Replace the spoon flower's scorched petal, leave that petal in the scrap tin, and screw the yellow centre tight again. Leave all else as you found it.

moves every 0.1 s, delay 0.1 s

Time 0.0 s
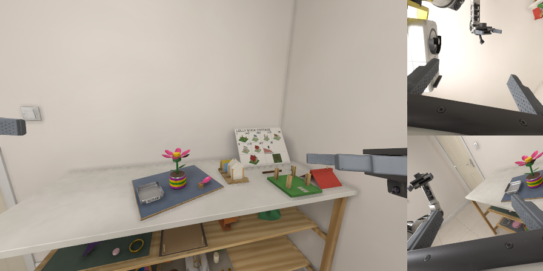C511 R550520305408507538538530588110e613584262 L444503278600507505495508600110e386567251 E486511

hold
R500497500 L500497500
R500490500e501490500 L500490500e500490500
R500482500e500482500 L500482500e500482500
R500477500e500477500 L500477500e500477500
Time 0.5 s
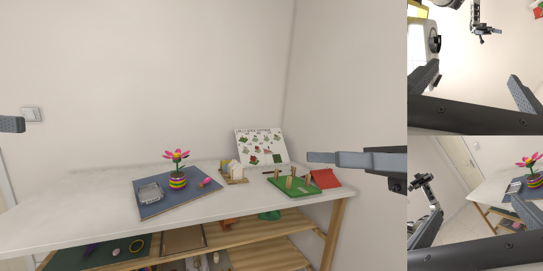C511 R551518305408507538538530588110e614583262 L444501278600507504495508600110e386567251 E486511

R500478500e500478500 L500478500e500478500
R500483500e498483499 L500483500e500482499
R500491500e498492499 L500491500e500491498
R500498500
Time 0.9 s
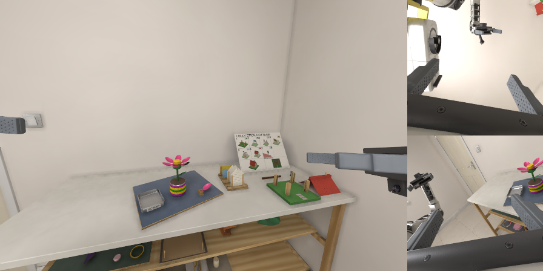C512 R549521306408507538538530588110e611585262 L442504278600507505495507600110e384569251 E486511

hold
hold
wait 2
B504500500
B513500498
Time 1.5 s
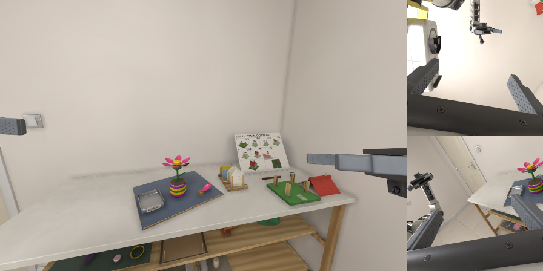C512 R549522306408507538538530588110e611586262 L442505278600507505495508600110e384569251 E486511

B524500497
B535500496
B545500495
B553500494
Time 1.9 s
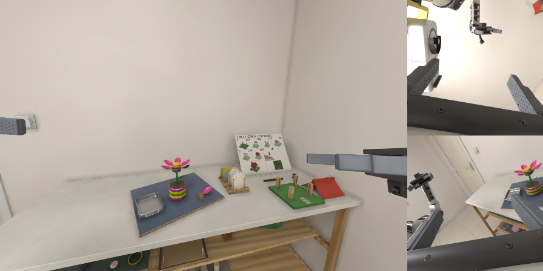C511 R546522308407507537537530588110e609586265 L440505279600507505494507600110e382569252 E486511

B559499493
B564499492
B567499492
B568500492
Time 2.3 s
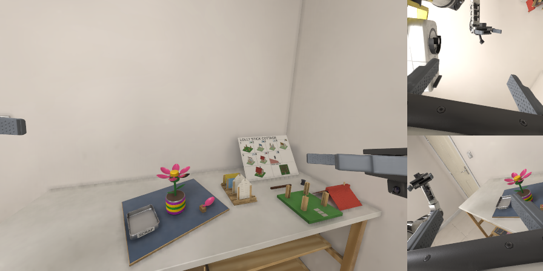C511 R551520313408507540540530587110e613584269 L444504288600507503497507600110e385568262 E486511

B567500492
B565500492
B561499493
B554499494
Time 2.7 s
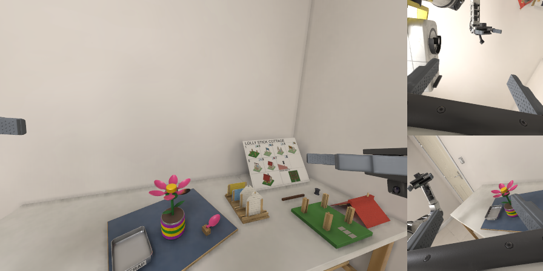C512 R552520306407507537537530588110e615584263 L445503278600507505494508600110e388567251 E486511

B546500494
B538500495
B528500497
B517500498
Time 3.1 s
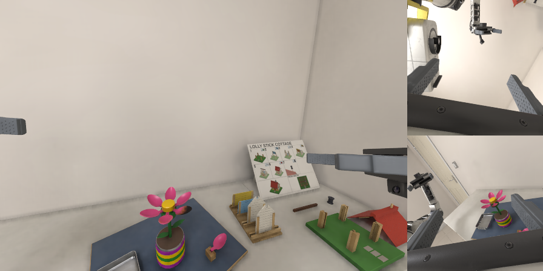C512 R547521303408507538538530588110e610585261 L441504276600507504495508600110e382568251 E486511

hold
hold
hold
hold
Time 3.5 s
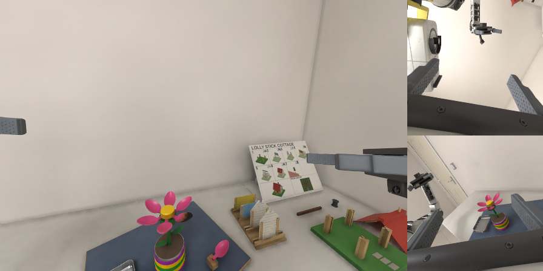C511 R551522303408507538538530588110e614585259 L444505276600507504495508600110e387569249 E486511

hold
hold
hold
E504510
E515536
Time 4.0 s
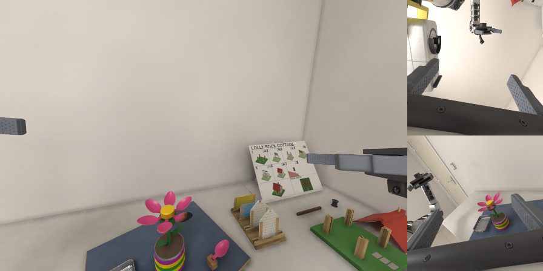C513 R548519307408507538538530587110e611583264 L441502281600507504495508600110e383566254 E486512

E529569
E540597
E545608
E541598
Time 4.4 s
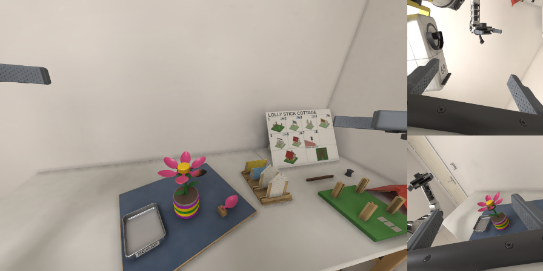C524 R559514303412507546546530584110e617578254 L450497286600507495504508600110e390561265 E493528

E529569
hold
hold
hold
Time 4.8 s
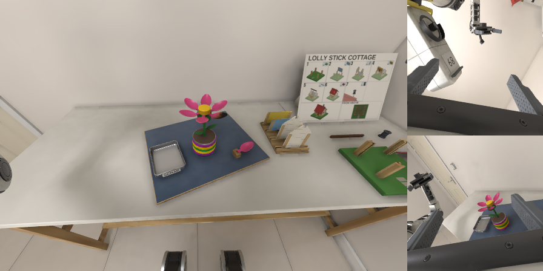C545 R566511293419507559558530576110e616575236 L455494292598507481519508598110e393558279 E499544

hold
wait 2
R496505503500497499460 L503503502501500502460
R491510506500493498460 L506507505502501505460
R487515509499488497460 L510513510503502509460
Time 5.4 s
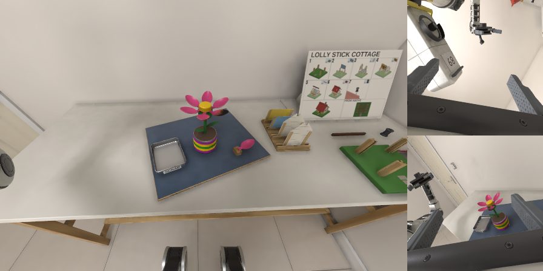C546 R565511293419508558557529577105e616574235 L456494292598508480519507598098e393557280 E500545

R485518510498484495488 L514518514505502512482
R485518509497483493500 L517521516505502514500
R486517508497482493500 L518522516506503515500
R487517507497482493500 L517522517506503515500
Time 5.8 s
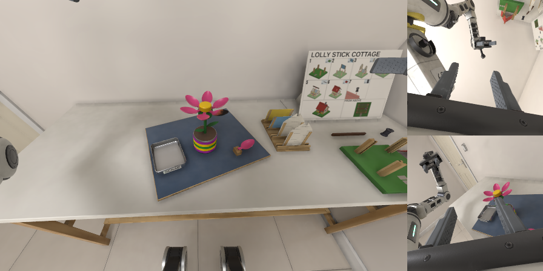C546 R559518297409515539542528586062e618571238 L462501298594525478521505598052e396553284 E500545

R488517507497482493500 L517523517506502515500
R488516506497482493500 L517523517506502516500
R488516507498483493500 L517522517506503516500e504479508
R488517508498483492500 L516521517505503515500e500475505
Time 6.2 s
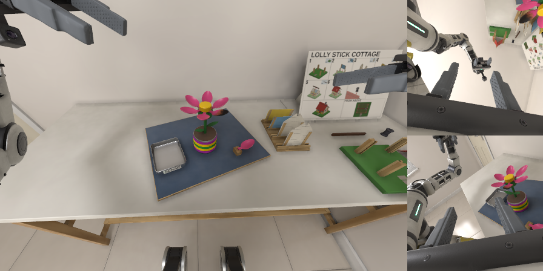C546 R554525300404526512520529594062e622562244 L469511305585547477525501597052e401548290 E500545

R488518508498483492500 L515521518506502515500e502478505
R487520510498482492500 L516521518506502515500e508479508
R485523512499482492500 L517521518506502515500e509476508
R480527516501484493500 L516520518506502515500e510476508
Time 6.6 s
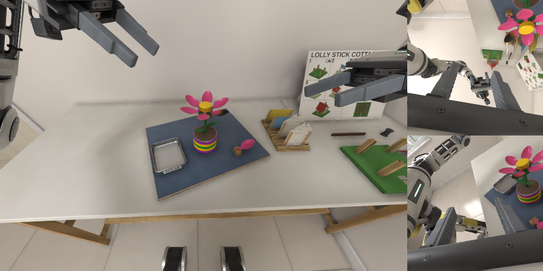C546 R550532303407535490502530595062e620557257 L476519311573565478529500596052e403538293 E500545

R475532521502486495500e486505521 L515520518506502515500e513476508
R473534526505493501500e476517524 L515520518506503515500e516477508
R473533529508501506500 L516519518506503515500e517477507
R474528527508507510500 L516519518506502515500e521479508
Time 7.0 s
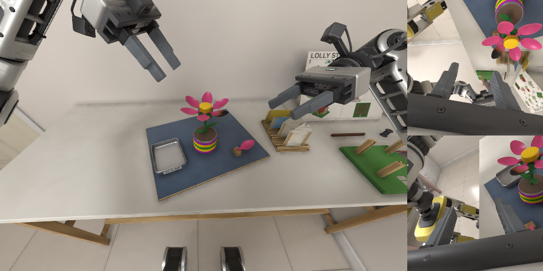C546 R539546312414542471482527594062e610562272 L483529320553583483533498594052e408528296 E500545

R478522524508511512500 L516518518506502515500e524481508
R482519522508513514500 L515519518506503515500e526480507
R484517521507513514500 L515518519506503515500e528481506
R484515519506513514500 L515518519506502515500e530482505
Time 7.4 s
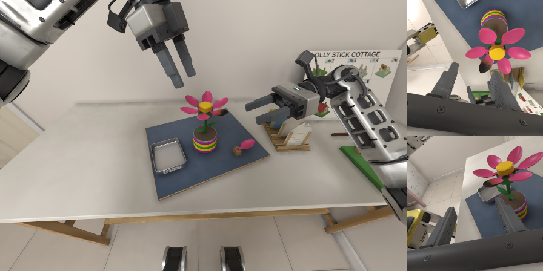C546 R529556323405529487491514599062e604573270 L490537328533594488538499593052e418519300 E500545

R484515519506513515500 L515519518506503515500e532483504
R483517519506512515500 L514519517506503514500e531487503
R483518520506510514500 L512518516506502513500
R484516516505507511500 L508515511504501510500
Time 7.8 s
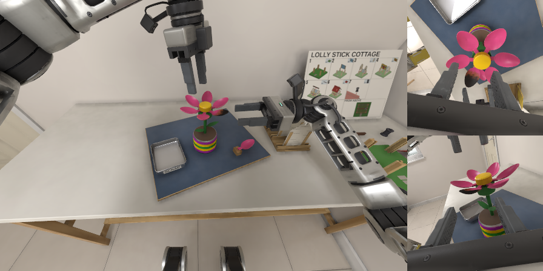C546 R522563331401508507507504600062e597584263 L496545336511599495542500591052e432512302 E500545

R488513512503504507500 L504510506503501507500
R493507506502501503500 L501505502
hold
hold
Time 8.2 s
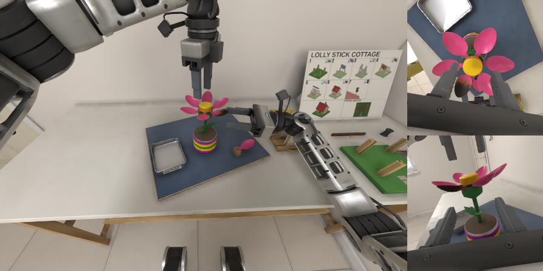C546 R517569336401496513513500599062e590591262 L498550339500600500543500590052e439512302 E500545

hold
R500500500
R499500500 L501500500
R494498499 L502504498
R487496499 L504508497
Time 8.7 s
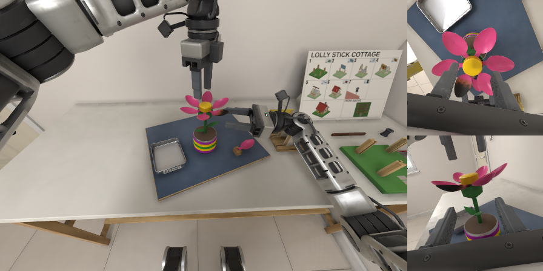C546 R517569336401497513513500599062e590590262 L499550339500600500543500590052e439512302 E500545

R476496500 L504513497
R467497502 L504517497
R464498504 L502518498
R467499504 L500515499
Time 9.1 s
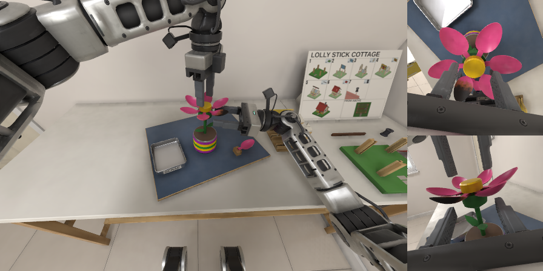C546 R505567337401496513513500599062e586591265 L500556337500600500543500590052e438514303 E500545

R477500503 L500511500
R487500501 L500507500
R495500501 L500503500
L500501500
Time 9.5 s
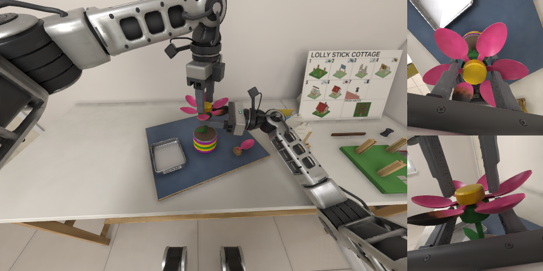C546 R497567338401497513513500599062e580592268 L500560337500600500543500590052e438517304 E500545

hold
hold
R500500500500500500460 L500500500500500500460
R500500500500500500460 L500500500500500500460
R500500500500500500460 L500500500500500500464
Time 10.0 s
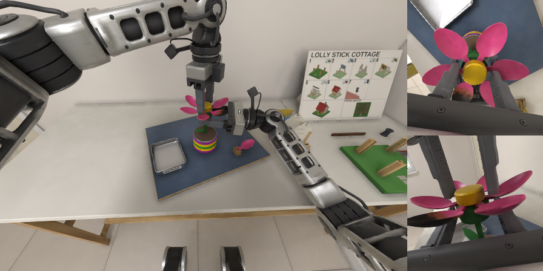C546 R497567338401497513513500599044e580592269 L500560337500600500543500590036e438517304 E500545

R500500499500500500490
R500500499500500500490
R500500500500500500490
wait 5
L500500500500477500500
